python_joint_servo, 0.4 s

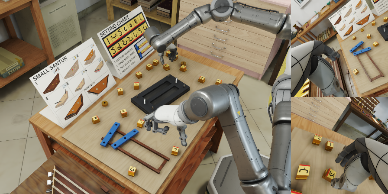R joints 103 15 -117 57 119 -98 168, 701 -99 895, 0 -1 -100, -46 -89 0, 41, tips 14 22 135, 25 79 135, 7 79 136, -11 44 71. L joints -19 80 64 127 94 -98 25, 380 557 1154, 0 0 -100, -100 0 0, 104, tips 9 10 133, 26 -112 135, 6 -113 135, -11 -43 72. Torso joints 667. Base. Camera 163 1063 1843, 36 -62 -70, -86 -50 0
right.servo_j([1.791, 0.256, -2.037, 1.003, 2.083, -1.705, 2.940])
right.gripper.move(0.041)
right.move_thumb(0.014, 0.022, 0.135)
right.move_index(0.025, 0.079, 0.135)
right.move_middle(0.007, 0.079, 0.136)
right.move_ring(-0.011, 0.044, 0.071)
left.servo_j([-0.339, 1.393, 1.110, 2.215, 1.634, -1.703, 0.431])
left.gripper.move(0.104)
left.move_thumb(0.009, 0.010, 0.133)
left.move_index(0.026, -0.112, 0.135)
left.move_middle(0.006, -0.113, 0.135)
left.move_ring(-0.011, -0.043, 0.072)
torso.move(0.667)
base.move(0.000, 0.000, 0.000)

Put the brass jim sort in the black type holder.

right.servo_j([1.785, 0.251, -2.036, 0.996, 2.082, -1.706, 2.939])
right.move_middle(0.006, 0.079, 0.136)
